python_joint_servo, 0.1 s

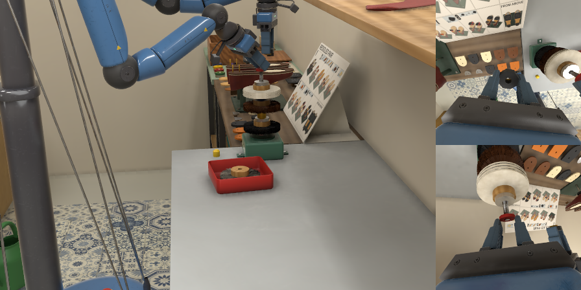R joints -14 7 111 0 -73 0, 599 -85 293, 68 17 -71, -24 97 0, 28. L joints -13 49 56 0 -106 160, 680 77 308, 0 0 -100, -54 -84 0, 38. Torso joints 826. Base. Camera -56 -1913 682, 25 91 -32, 96 -28 -4
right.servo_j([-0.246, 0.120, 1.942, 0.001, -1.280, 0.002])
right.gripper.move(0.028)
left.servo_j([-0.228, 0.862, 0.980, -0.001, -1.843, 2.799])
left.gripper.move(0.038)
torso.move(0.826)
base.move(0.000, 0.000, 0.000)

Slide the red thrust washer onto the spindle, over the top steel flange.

right.servo_j([-0.246, 0.117, 1.935, 0.001, -1.270, 0.002])
right.gripper.move(0.000)
left.gripper.move(0.028)
